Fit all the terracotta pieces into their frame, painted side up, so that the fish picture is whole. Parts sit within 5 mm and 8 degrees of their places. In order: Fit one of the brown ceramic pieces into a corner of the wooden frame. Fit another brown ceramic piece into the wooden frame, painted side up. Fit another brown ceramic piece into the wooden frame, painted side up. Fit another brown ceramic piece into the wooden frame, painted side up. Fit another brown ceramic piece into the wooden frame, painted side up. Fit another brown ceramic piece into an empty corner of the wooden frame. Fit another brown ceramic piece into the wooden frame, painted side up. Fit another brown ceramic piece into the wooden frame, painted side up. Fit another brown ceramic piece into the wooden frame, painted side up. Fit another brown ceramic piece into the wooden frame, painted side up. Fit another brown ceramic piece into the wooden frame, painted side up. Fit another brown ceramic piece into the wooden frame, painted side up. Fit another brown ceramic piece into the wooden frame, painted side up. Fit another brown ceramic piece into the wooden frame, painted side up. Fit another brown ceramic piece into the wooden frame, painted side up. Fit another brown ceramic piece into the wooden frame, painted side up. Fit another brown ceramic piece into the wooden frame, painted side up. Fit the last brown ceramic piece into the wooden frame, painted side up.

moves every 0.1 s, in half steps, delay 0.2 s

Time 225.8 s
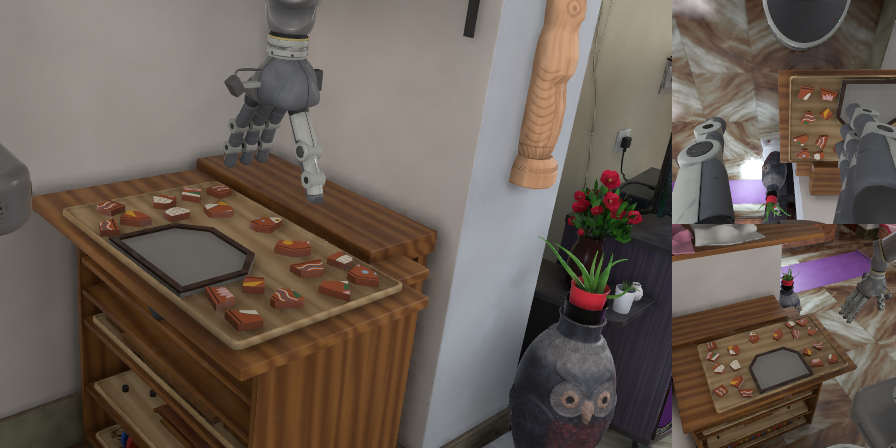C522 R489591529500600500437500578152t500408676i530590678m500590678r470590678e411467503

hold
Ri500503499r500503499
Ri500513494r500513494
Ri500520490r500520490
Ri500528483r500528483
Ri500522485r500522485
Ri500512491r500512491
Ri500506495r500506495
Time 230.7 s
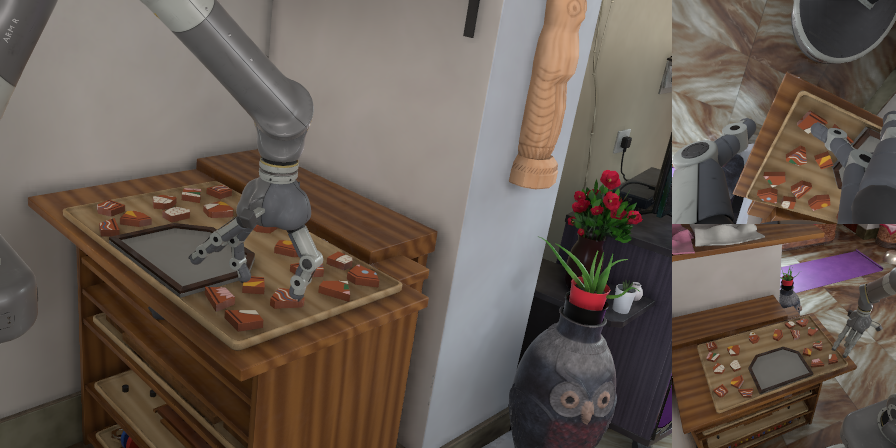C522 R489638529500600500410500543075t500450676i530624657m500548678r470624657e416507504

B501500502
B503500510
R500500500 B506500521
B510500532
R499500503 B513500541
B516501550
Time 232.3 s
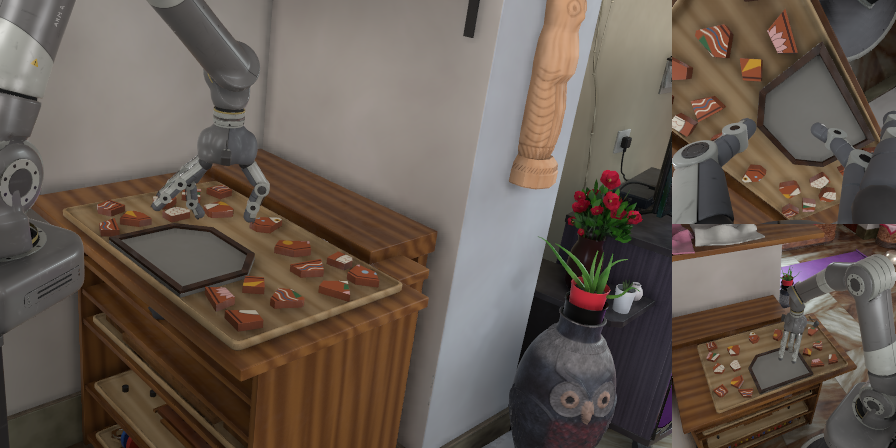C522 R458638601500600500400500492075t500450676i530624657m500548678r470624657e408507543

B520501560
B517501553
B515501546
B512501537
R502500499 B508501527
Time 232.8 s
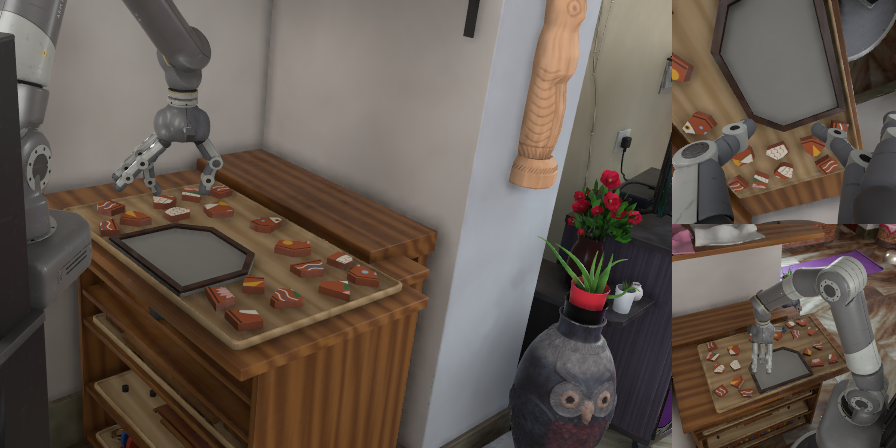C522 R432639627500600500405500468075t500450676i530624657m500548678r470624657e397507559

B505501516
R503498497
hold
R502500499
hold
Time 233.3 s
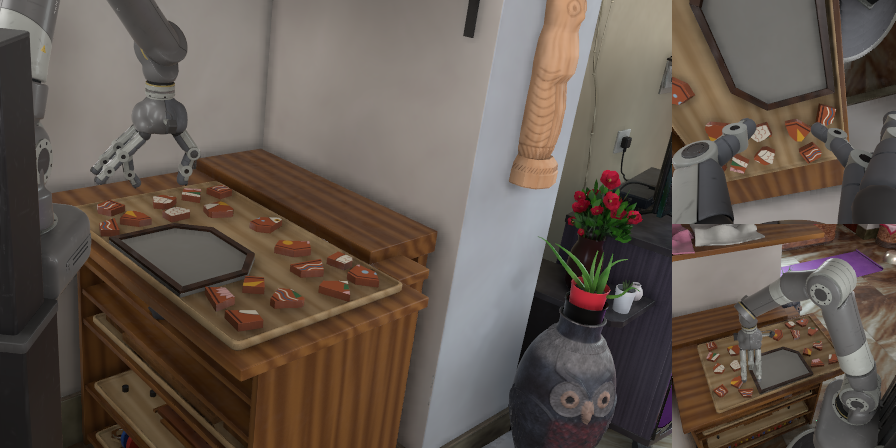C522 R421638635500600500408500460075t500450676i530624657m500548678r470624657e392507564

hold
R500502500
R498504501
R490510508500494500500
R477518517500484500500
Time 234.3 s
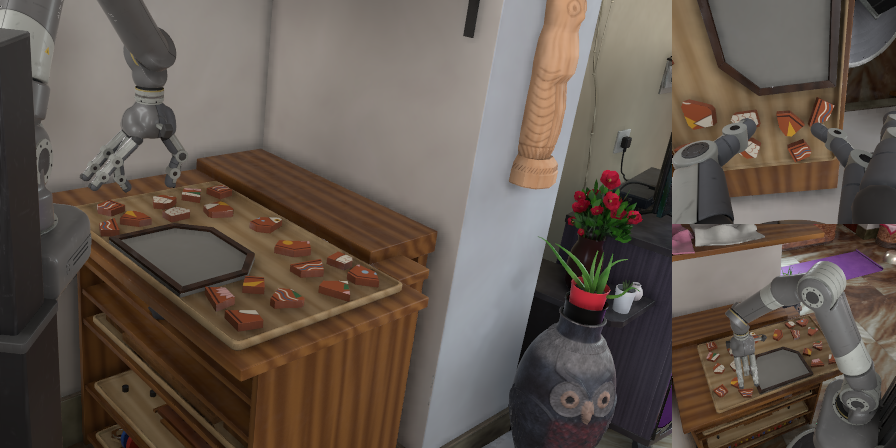C522 R412644642500600499419499442075t500450676i530625657m500548678r470625657e391511571

R420532561499450503500e517538551
R439532548501462502500e522536543
R457530533501474502500e521530533
R477524517501486502500e517520522
R494520507e514512510
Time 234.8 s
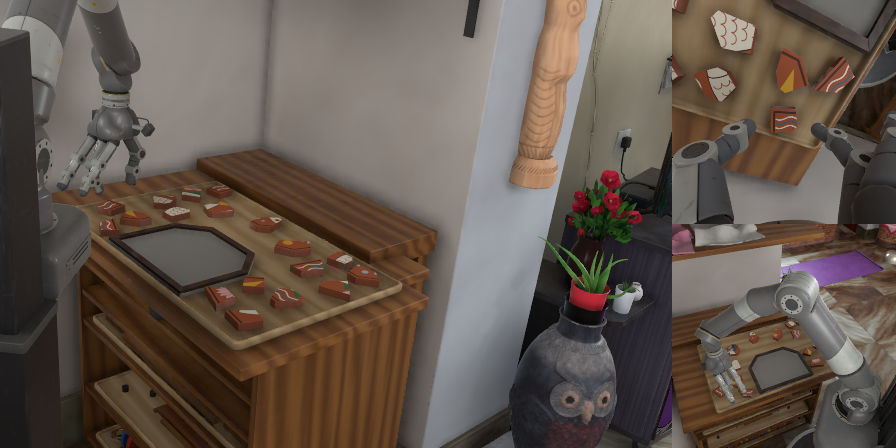C522 R390653659499600496454496411075t500450676i530625657m500548678r470624657e392521585

R500512500e514506503
R502504499e513502500
hold
hold
hold
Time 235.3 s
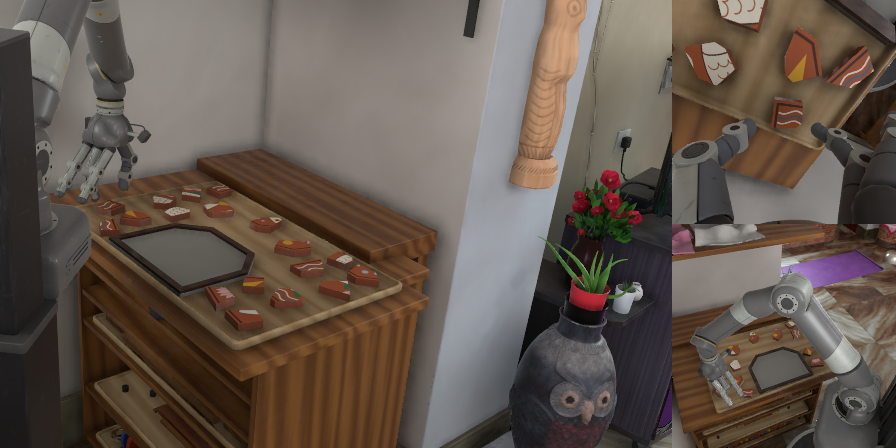C522 R387657661499600496460496409075t500450676i530625657m500548678r470625657e396525588

R503504490t500505500m500495500
R507508485
R504516488t500505500m500495500
R501524497t500505500m500495500
R500528500t500505500m500495500
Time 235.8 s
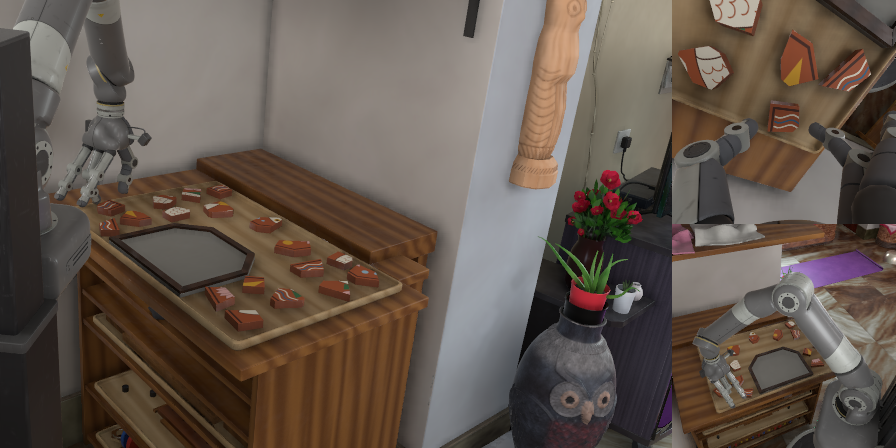C522 R388659659499600496459496409068t500453676i530625657m500544678r470625657e397524588

R500524500t500505500m500495500
R500518500t500505500m500495500
R500512500t500505500m500495500
R500506500t500505500m500495500
Rt500505500m500495500
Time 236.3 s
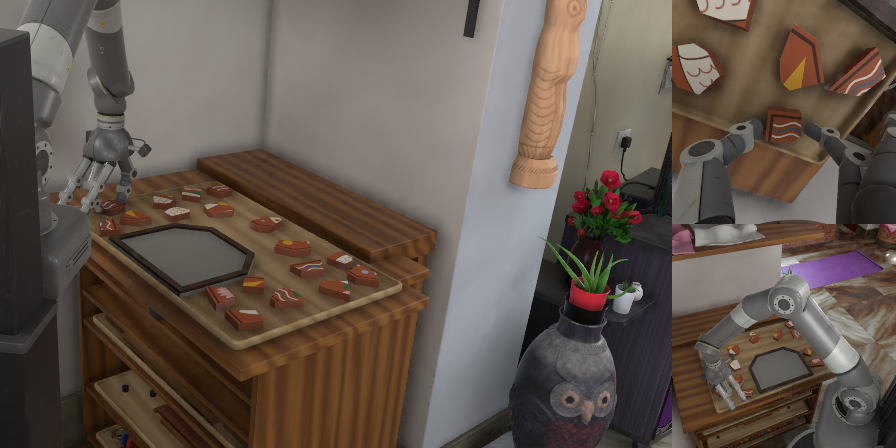C522 R388665659499600496459496409055t500459676i530625657m500537678r470625657e397527591

Rt500505500m500495500
Rt500505500m500495500
Rt500502499i500499501m500497499r500499501
Rt500502499i500494505m500496499r500494505
R500498500i500493506r500493506
R500490500t500504499i500492506m500495499r500492506
R501478497i500493506r500493506
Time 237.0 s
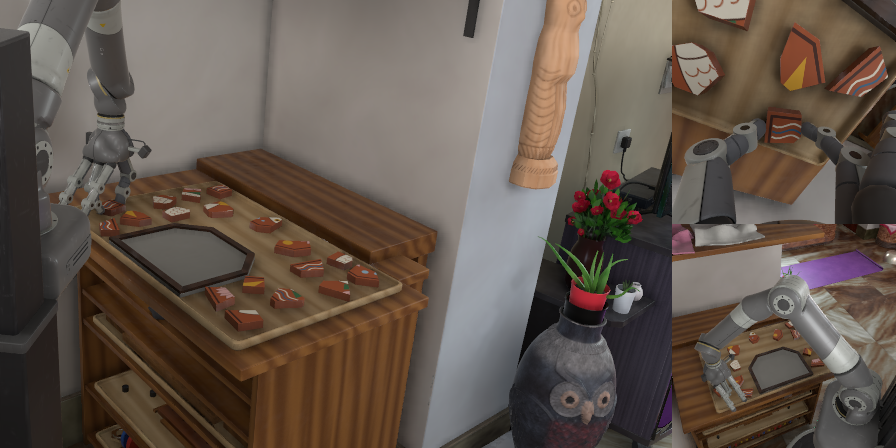C522 R388665659499600496459496409046t500463676i530623658m500533678r470623658e397527591

R510464486500508500500i500494504r500494504
R519456472500520500500
R540464447499536498500i500499500r500499500
R559478423499552496500i500499501r500499501
R570490406499564496500
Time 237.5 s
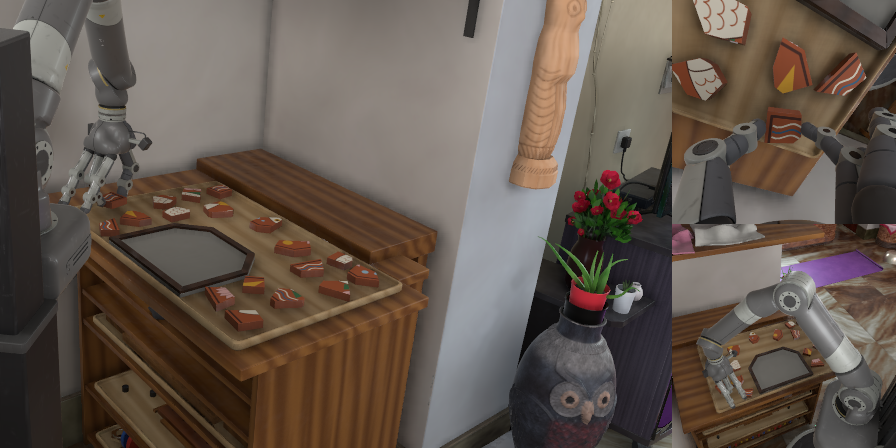C522 R390658656499600497453496412046t500464676i530612667m500533678r470612667e397522586

R575496398500570496500
R574500396500570496500
R575500398499570496500
R577500397499570496500
R577500397500570496500
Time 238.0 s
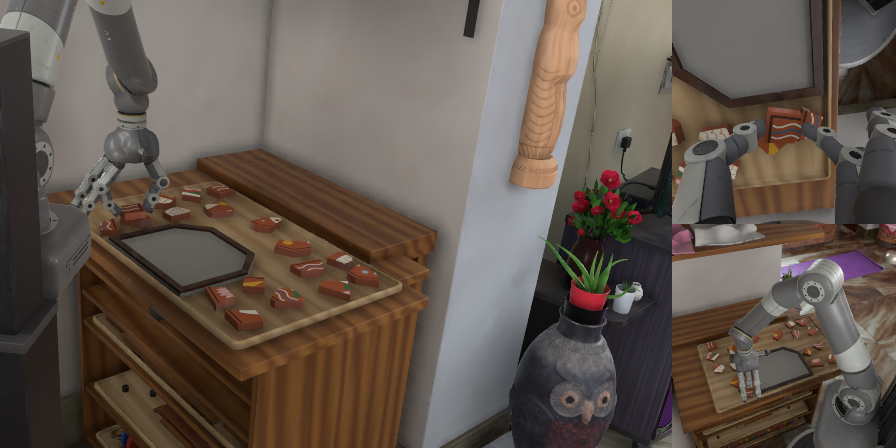C522 R409656630500600498411499454046t500464676i530611668m500533678r470611668e398511569

R575498398500570496500
R575498398499570496500
R575500398499568496500e503488467
R574502400500568494500
R564504413500560494500
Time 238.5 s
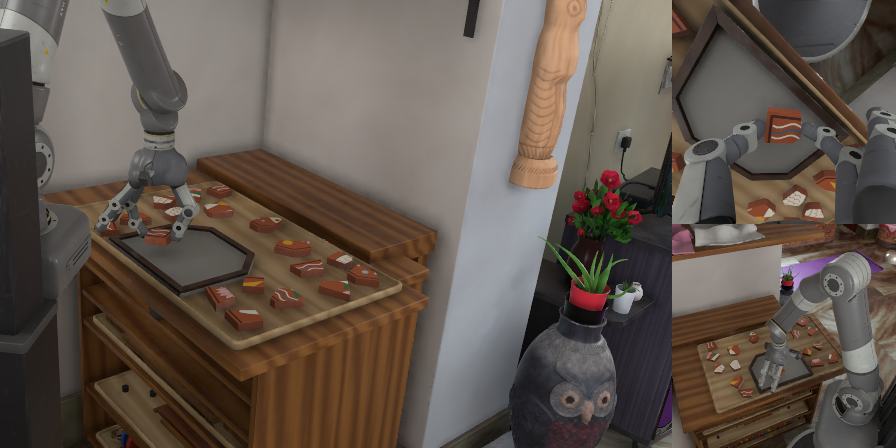C522 R430655602502600498402502521046t500464676i530611668m500533678r470611668e401505555

R552506427500548496500
R533506456499530498500
R516506479499512498500
R505506496
R500504500497500499500
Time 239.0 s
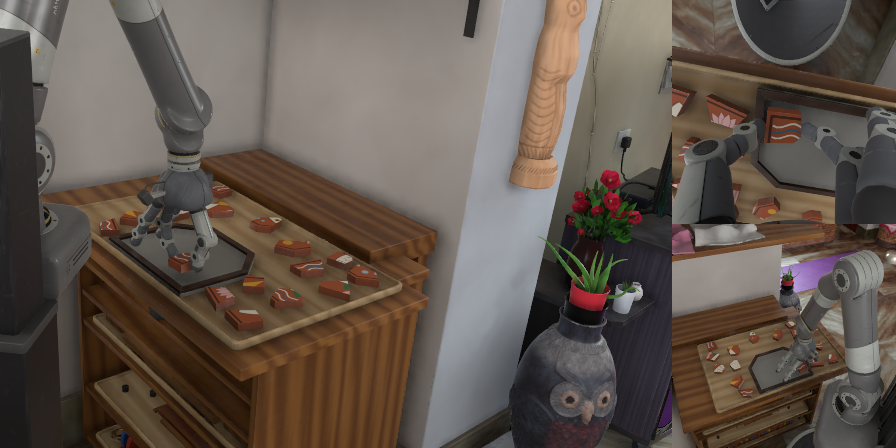C522 R445657580503600498425504566046t500464676i530611668m500533678r470611668e403503550

R501502502
R501502502500500500500
hold
hold
hold
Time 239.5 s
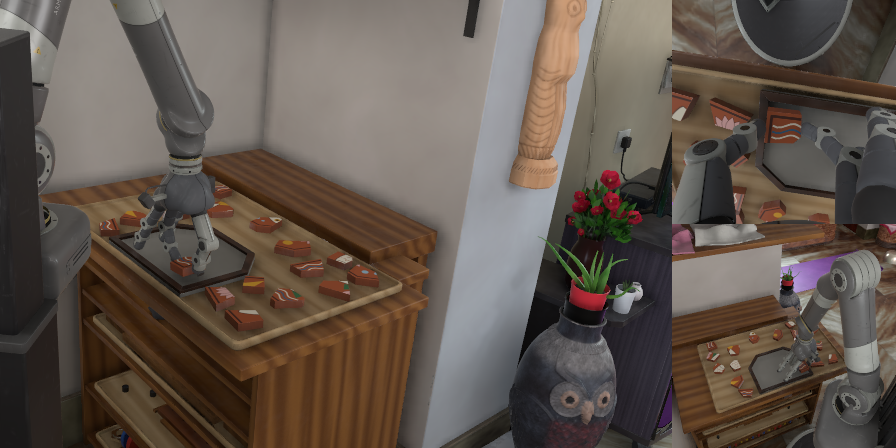C522 R446658580504600497426505567046t500464676i530611668m500533678r470611668e404504551

R499500503499500496500
R499504503496500495500
R500514500497500497500
R500520500
R499518498
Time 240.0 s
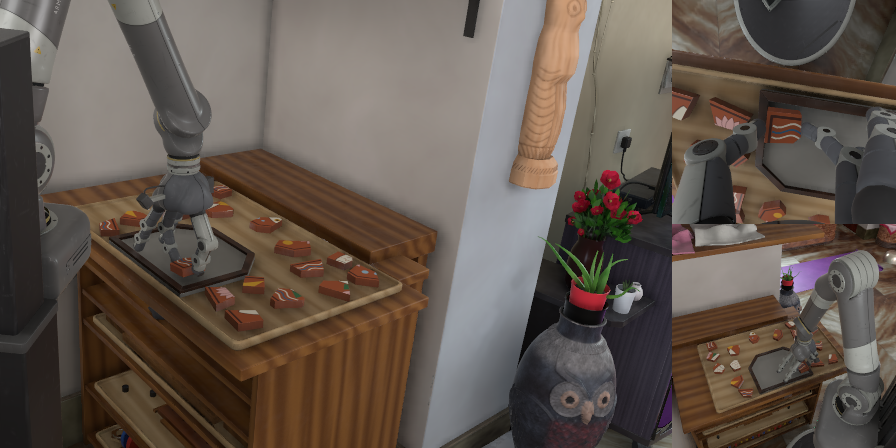C522 R446659580506600495426508567046t500464676i530611668m500533678r470611668e403504552

R500512500
R499508498
hold
hold
R500500500
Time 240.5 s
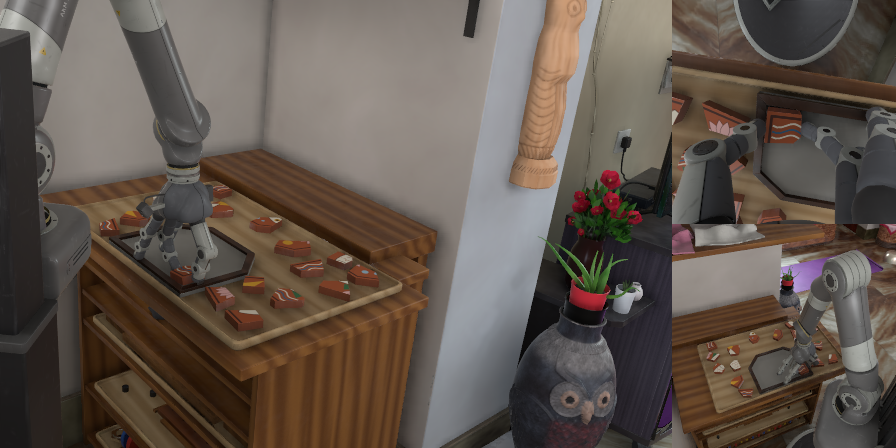C522 R446663580506600495426508567046t500464676i530611668m500533678r470611668e405506556

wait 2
Rt500502500m500496499
R500498500t500501500m500499500
Rt500499500m500501500
R500496500t500498500m500502500
R500486500t500496500m500503500
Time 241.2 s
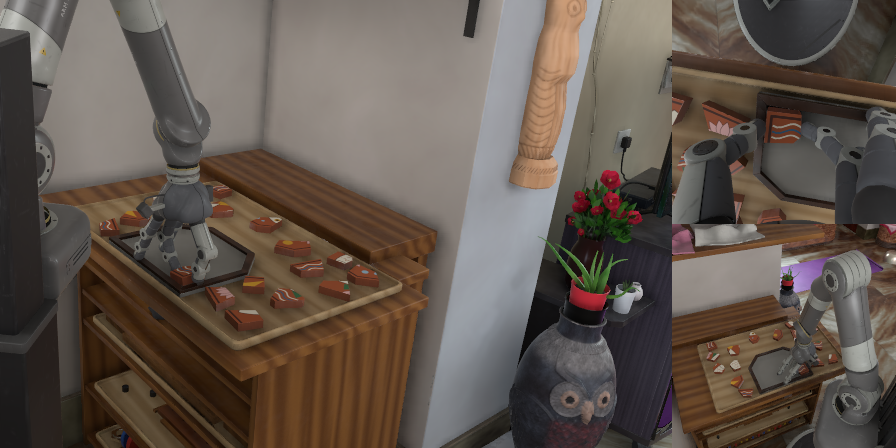C522 R446663580506600495426508567046t500463676i530611668m500533678r470611668e405506556

R504474500500502500500i500501499m500505500r500501499
R519470499503514501500t500497500i500507495r500507495
R540474500504528500500i500510492r500510492
R569484502507546502500i500510492r500510492
R592496502508562505500i500507494r500507494
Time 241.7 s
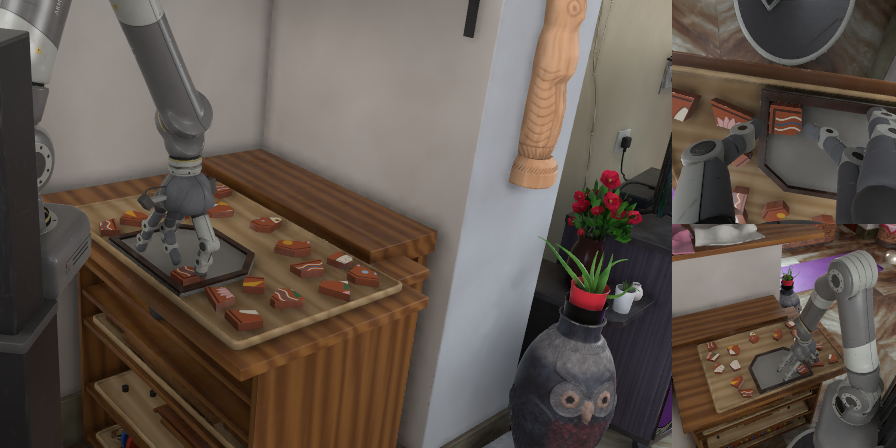C522 R448658580506600496429507570055t500460676i530613666m500538678r470613666e403504552

R605502502509568507500
R601506503508566505500i500503498r500503498
R578510503508552504500
R554514501505536502500
R528516500503520501500
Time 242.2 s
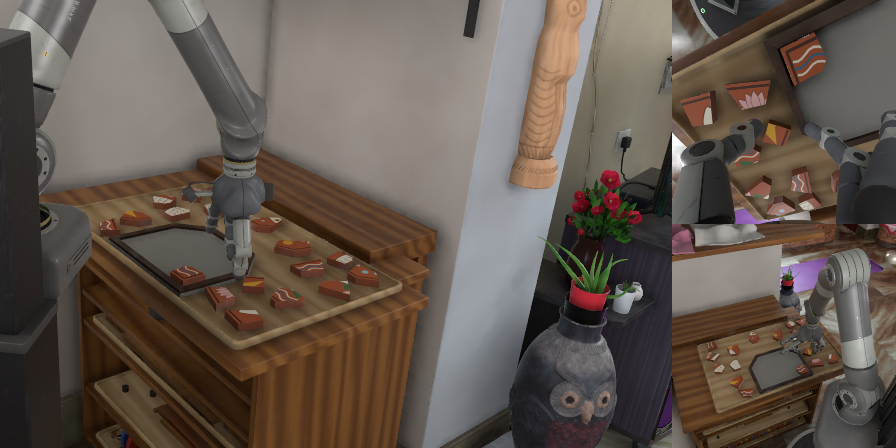C522 R472656581501600501477499597056t500459676i530624658m500539678r470624658e415509557

R508516499
R500512500
R500506500
hold
hold
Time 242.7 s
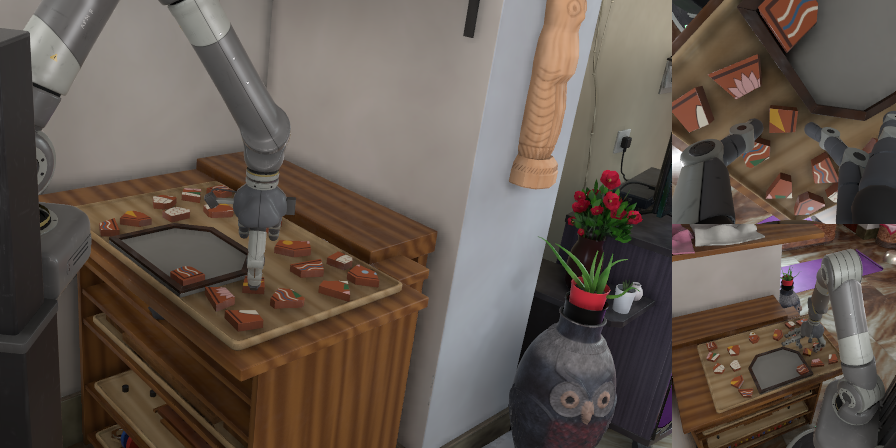C522 R479660581499600504495496600056t500459676i530625657m500539678r470625657e422513560

hold
R500510500t500505500m500495500
R500520500
R500522500t500505500m500495500
R499514498t500505500m500495500
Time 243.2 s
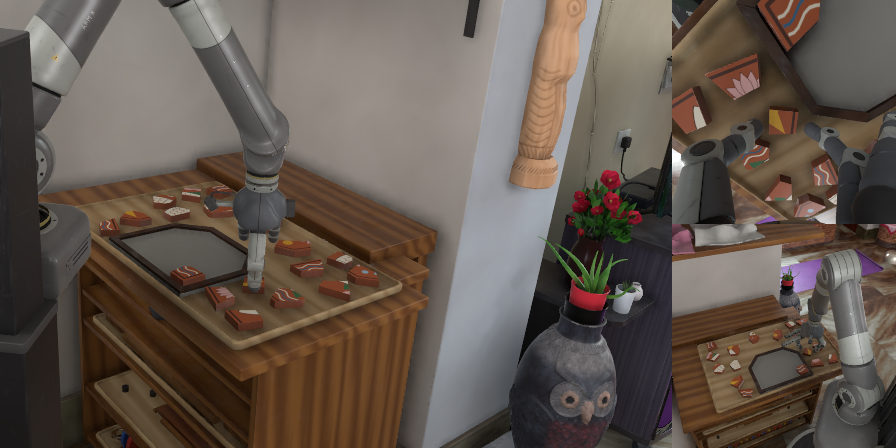C522 R479662581500600504494496600053t500461676i530625657m500537678r470625657e423513561

R500506500t500505500m500495500
R498502501t500505500m500495500
Rt500505500m500495500
Rt500501500m500498500
Rt500502499i500497502m500495498r500497502
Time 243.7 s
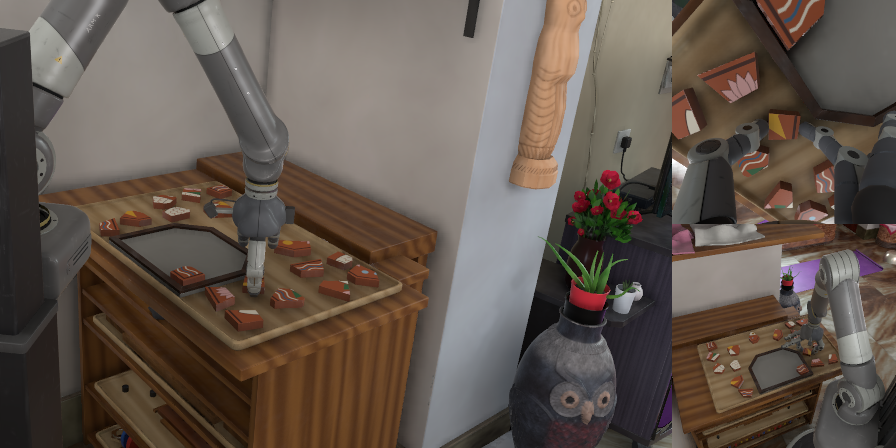C522 R479665581500600504494496600040t500467676i530625657m500530678r470625657e425515562

Ri500495504r500495504
R500498500t500504499i500493505m500494499r500493505
R500490500i500493505m500495499r500493505
R500478500500502500500
R496464501500512500500i500496503r500496503e469484497
R490458502500528500500
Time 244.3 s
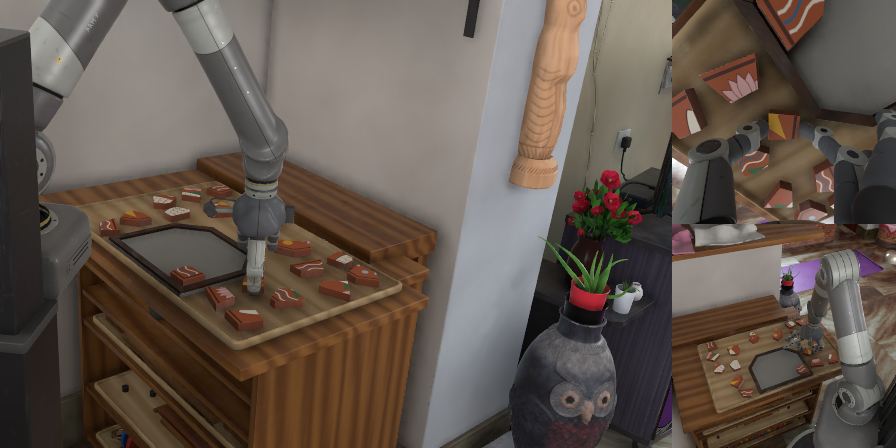C522 R479664581500600504494496600038t500468676i530617662m500529678r470617662e424514562

R481466505498556501500i500497502r500497502
R472480506496580501500
R469492509496592500500
R467498508496596500500
R467500508497598499500
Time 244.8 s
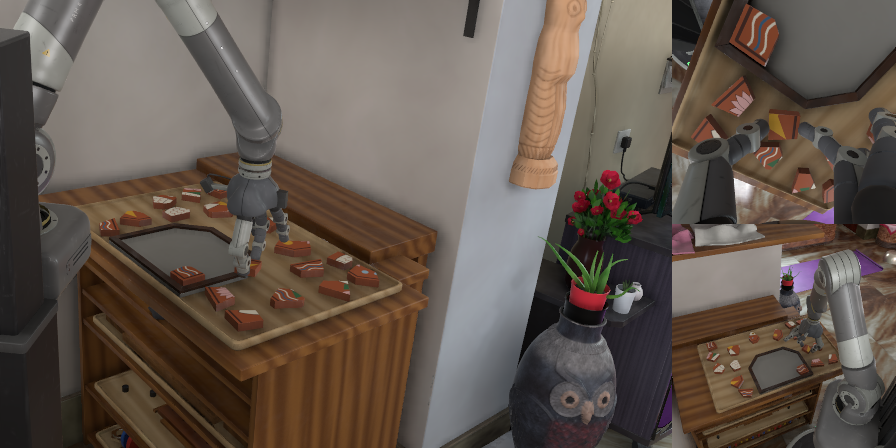C522 R475655582501600503534497594038t500468676i530613666m500529678r470613666e414510562

R465500509499600496500e444508538
R463500509499602496500
R464500511499602496500
R467500508498602494500
R465502509500602494500
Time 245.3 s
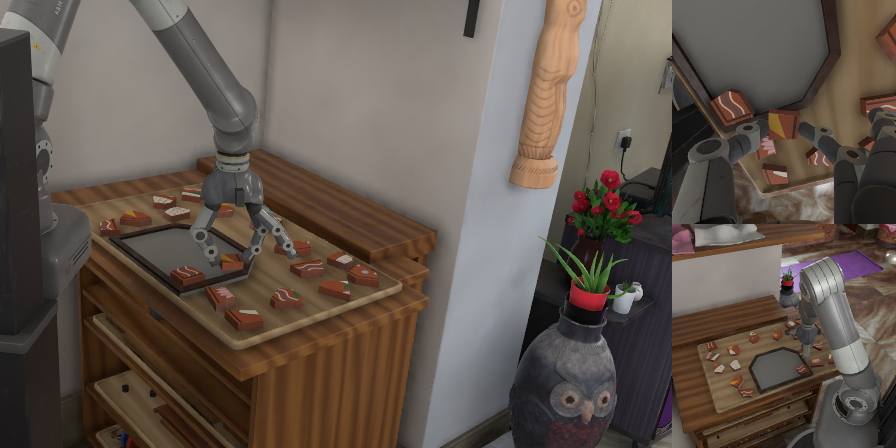C522 R466655584504600499597497526038t500468676i530612666m500529678r470612666e399512571

R467502508500596494500
R473504508500582494500e437536543
R481506507500556496500e454530532
R488508502501530497500e479518518
R497508499502512499500
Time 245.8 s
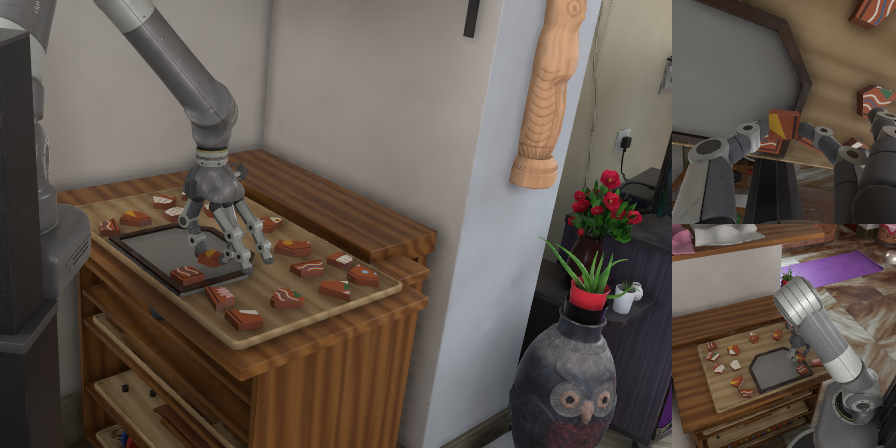C522 R457656586506600494579491439038t500468676i530612666m500529678r470612666e381519583

R499506498
R500504500
hold
hold
hold
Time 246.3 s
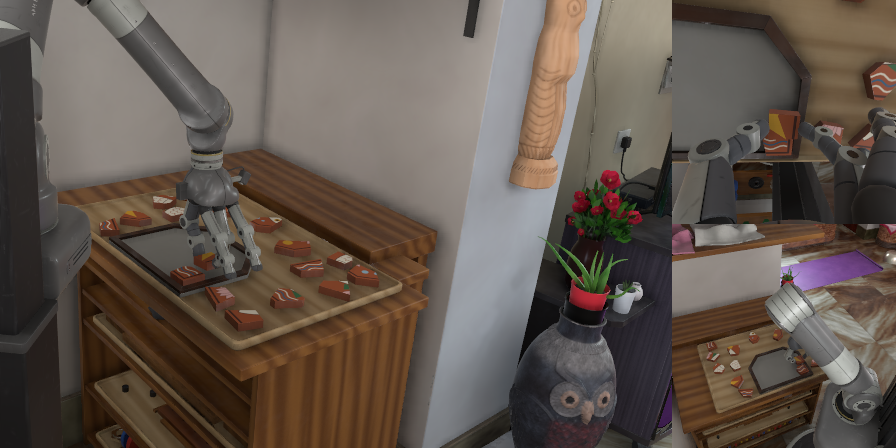C522 R455657587506600494569491428038t500468676i530612666m500529678r470612666e378522586

hold
R500514500498500501500
R500526500496500500500
R501522502
R498512501
R497508497
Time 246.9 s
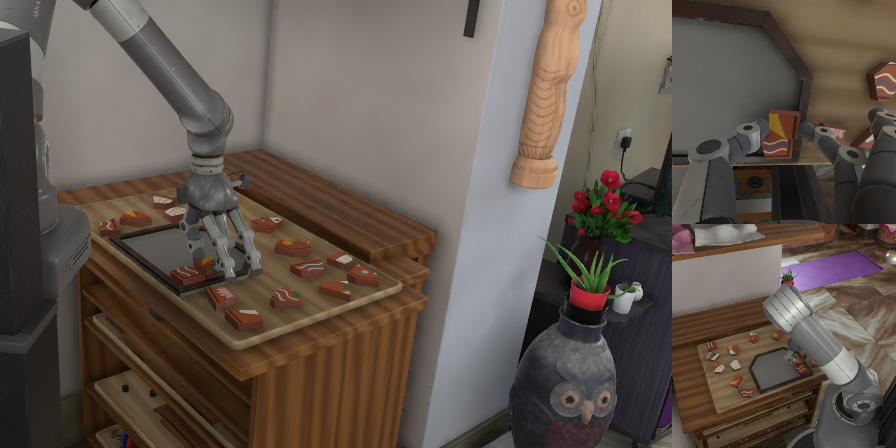C522 R456660587506600492569490429038t500468676i530612666m500529678r470612666e379524588

hold
hold
hold
Rt500502500m500498500
R500498500t500501500m500499500
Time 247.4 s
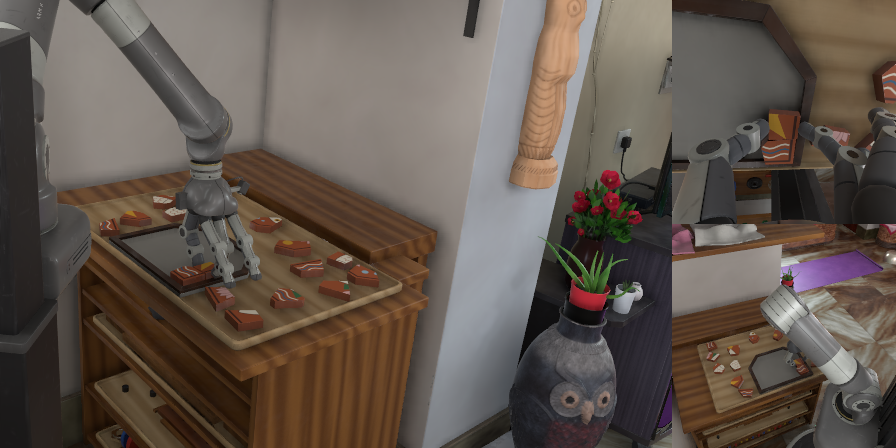C522 R455663586506599492569490429038t500468676i530612666m500529678r470612666e380525589

Rt500498500m500501500
R500496500t500497500m500503500
R500486500t500496500m500504500
R497476503500496500500t500491500i500504497m500509500r500504497
R485472516501484502500t500491500i500508495m500509500r500508495
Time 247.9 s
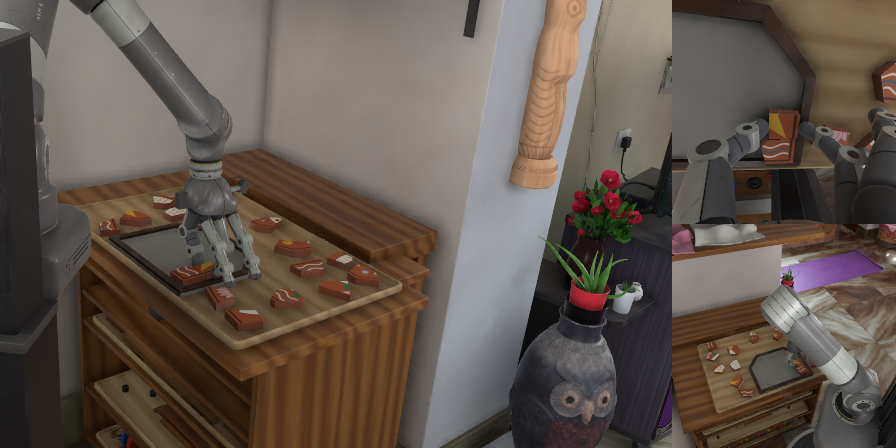C522 R455662586506599492569490429041t500466676i530612666m500531678r470612666e380525589

R472474534500466504500i500510493r500510493
R451484559500440506500i500507494r500507494
R435494579500418506500i500504497r500504497
R427498591500408506500i500503498r500503498
R424500594500404506500
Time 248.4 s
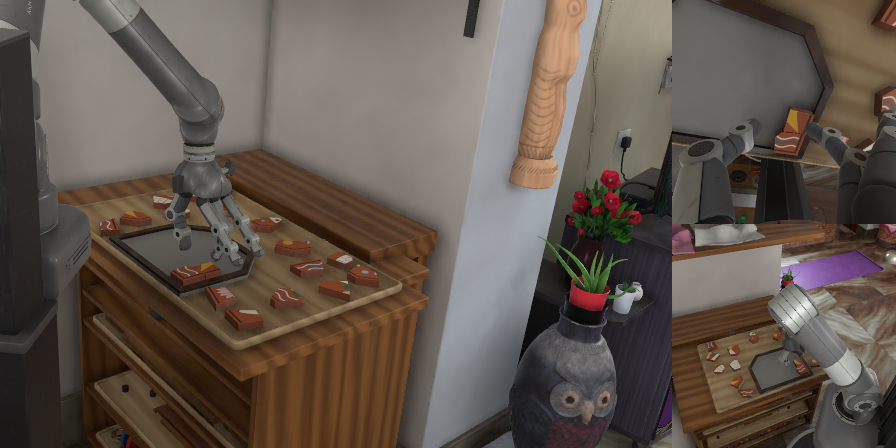C522 R449656594506600494586492450060t500457676i530622660m500541679r470622660e375519582

R422500595500402506500
R422500595502402506500
R422502595504402505500i500502498r500502498e501500502
R424504594504404505500i500502498r500502498e502506510
R425508592503406503500
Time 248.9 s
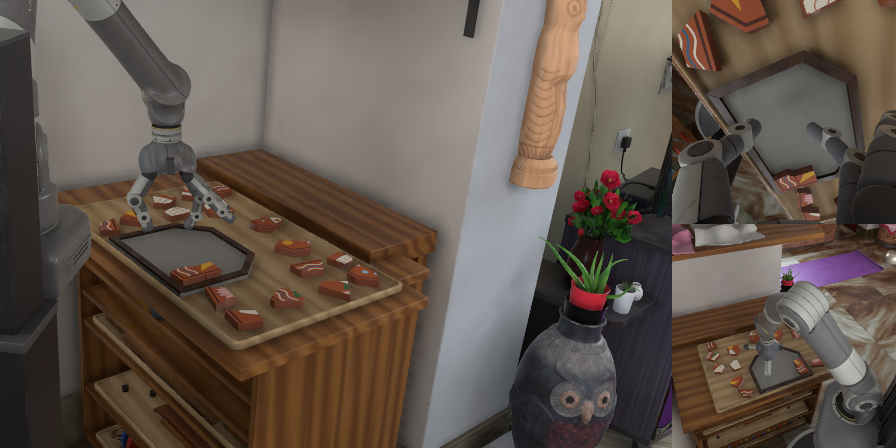C522 R428656620504600498592497539061t500457676i530623659m500541679r470623659e374515576

R429512586503412503500
R444514568504430500500
R463514545504454500500i500503497r500503497
R483512523503476501500
R496510508
